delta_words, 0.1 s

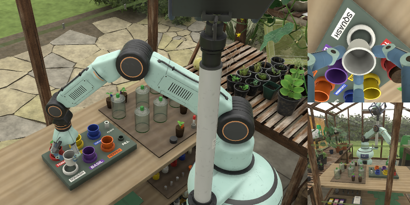R -327 963 919, 1 100 0, -76 1 65, 45, tips 0 -31 146, 27 16 146, -26 14 146. Base. Camera 1076, 1 60 80, 100 -1 0

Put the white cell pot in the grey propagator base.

R left 6 down 6 near 4 tipaway 0 close 15t500507498i491495497m510494497
